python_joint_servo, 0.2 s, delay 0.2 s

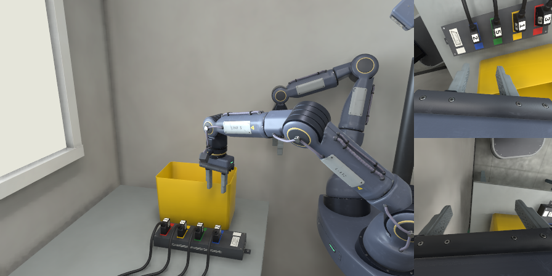R joints 15 -11 2 116 -20 71 -8, 290 -339 275, 0 0 -100, 0 100 0, 110. L joints -24 56 17 59 -29 77 -77, 542 -68 218, 0 -6 -100, 86 -51 3, 46. Torso joints 583. Camera 528 878 673, 5 -96 -28, -100 -5 -1
right.servo_j([0.268, -0.198, 0.028, 2.032, -0.352, 1.242, -0.138])
right.gripper.move(0.110)
left.servo_j([-0.412, 0.985, 0.295, 1.031, -0.500, 1.348, -1.349])
left.gripper.move(0.046)
torso.move(0.583)

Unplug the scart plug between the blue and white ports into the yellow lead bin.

right.servo_j([0.268, -0.198, 0.028, 2.032, -0.353, 1.242, -0.137])
left.servo_j([-0.374, 0.987, 0.203, 1.187, -0.500, 1.198, -1.103])
